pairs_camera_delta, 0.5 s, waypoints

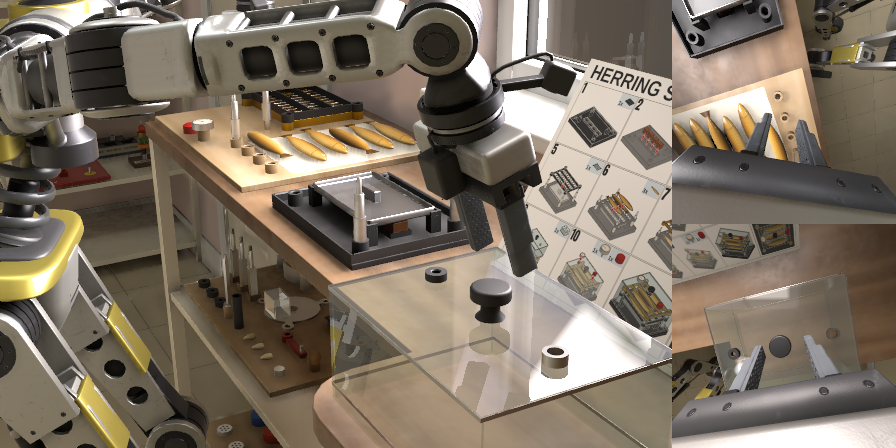R 145 20 850, 30 83 47, 44 32 -84, 55. L -129 -236 1625, 3 96 27, -100 0 8, 34. Base. Camera 539, -3 -93 -37

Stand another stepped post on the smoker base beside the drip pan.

R: position x=+0 y=+0 z=+0 rotation rx=-0.1 ry=+0.0 rz=+0.0 | L: position x=-61 y=-34 z=+143 rotation rx=+5.7 ry=+0.3 rz=-0.3 | base forward=+0 left=+0 turn_left=+0.0
